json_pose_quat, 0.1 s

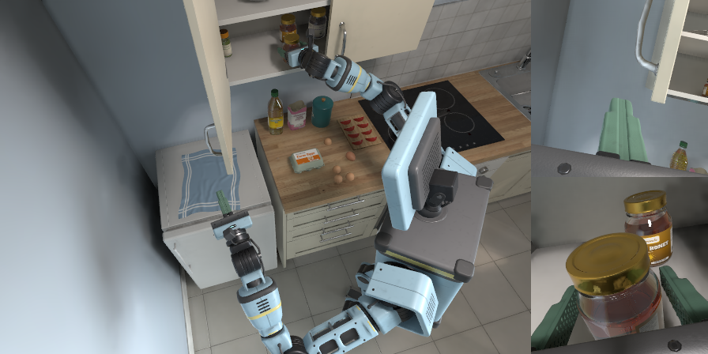R 684 -382 579, 80 -56 -23, -57 -82 1, 80. L 580 271 499, 76 -58 30, -60 -80 0, 0. Camera 177 617 1298, 32 -48 -82, -86 -50 -5
{"right": {"position": [0.684, -0.382, 0.579], "rotation": [0.190, 0.749, -0.234, 0.591], "gripper": 0.080}, "left": {"position": [0.580, 0.271, 0.499], "rotation": [0.257, 0.559, -0.188, 0.765], "gripper": 0.000}}

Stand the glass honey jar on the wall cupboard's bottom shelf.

{"right": {"position": [0.685, -0.381, 0.578], "rotation": [0.191, 0.749, -0.233, 0.590], "gripper": 0.093}, "left": {"position": [0.580, 0.271, 0.498]}}
